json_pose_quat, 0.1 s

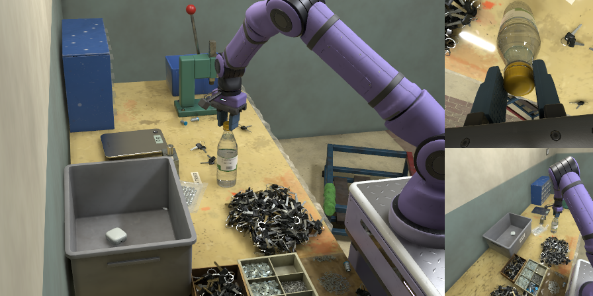R 588 -638 218, 0 0 -100, 65 -76 0, 30. Camera 1005 962 1060, -21 -85 -49, -97 23 3
{"arm": {"position": [0.588, -0.638, 0.218], "rotation": [0.002, -0.938, -0.346, 0.000], "gripper": 0.030}}

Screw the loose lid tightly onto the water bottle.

{"arm": {"position": [0.587, -0.638, 0.216], "rotation": [0.005, -0.950, -0.313, 0.006], "gripper": 0.046}}
